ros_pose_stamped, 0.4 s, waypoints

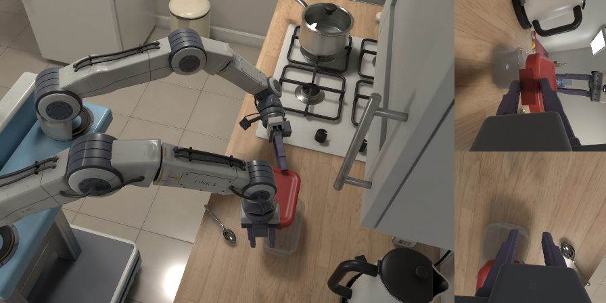R 848 10 111, 14 1 -99, -97 -20 -14, 32. L 856 240 96, 39 -89 -23, 0 -25 97, 27. Camera 855 -478 1056, -13 60 -79, 96 26 4
right_pose: {position: {x: 0.8483, y: 0.0097, z: 0.1111}, orientation: {x: -0.774, y: 0.629, z: -0.051, w: 0.050}}
right_gripper: {position: 0.0318}
left_pose: {position: {x: 0.8555, y: 0.2399, z: 0.0960}, orientation: {x: 0.776, y: 0.123, z: 0.155, w: 0.599}}
left_gripper: {position: 0.0275}

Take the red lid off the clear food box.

right_pose: {position: {x: 0.7553, y: 0.0661, z: 0.0876}, orientation: {x: -0.904, y: 0.427, z: -0.018, w: 0.016}}
right_gripper: {position: 0.0324}
left_pose: {position: {x: 0.7839, y: 0.3006, z: 0.0946}, orientation: {x: 0.804, y: 0.113, z: 0.155, w: 0.563}}
left_gripper: {position: 0.0002}
